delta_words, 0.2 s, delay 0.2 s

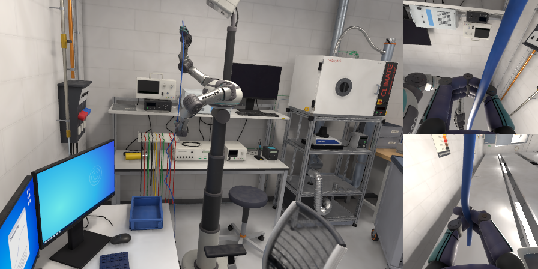R -122 -172 1690, -6 -26 -96, 100 0 -6, 0, tips 0 15 85, 8 -16 87, -8 -14 89. L -126 382 1736, -22 -18 96, -98 0 -22, 0, tips 0 -16 73, 8 10 72, -8 10 72. Camera 1756, 2 26 97, 100 -8 0

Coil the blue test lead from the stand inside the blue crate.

R left 1 down 9 away 2 ccw 1t500512487i500489489m500486486 L left 4 up 1 away 13 cw 1t500497497i500505492m500505492
